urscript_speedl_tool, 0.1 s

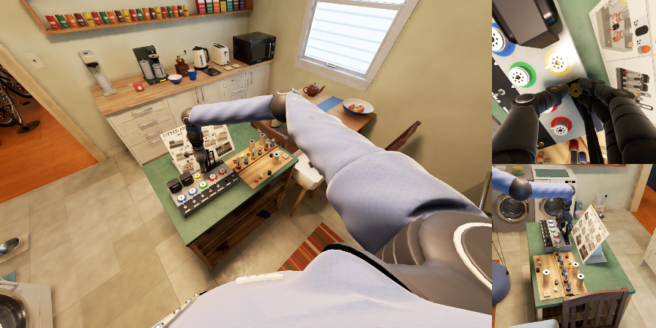R -249 789 640, -1 100 0, -22 0 98, 14, tips 0 -20 177, 15 16 178, -15 18 179. Base. Head -17 49. Camera 1718, 1 76 65, 100 -1 0

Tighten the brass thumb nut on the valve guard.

speedl(in_tool([-0.001, 0.000, -0.016, 0.01, 0.00, -1.40]), a=5)
rq_move(221)
set_thumb([0.000, -0.017, 0.001])
set_index([0.000, 0.017, 0.001])
set_middle([0.000, 0.017, 0.001])
set_base([0.000, 0.000, 0.00])
set_head([0.00, 0.00])
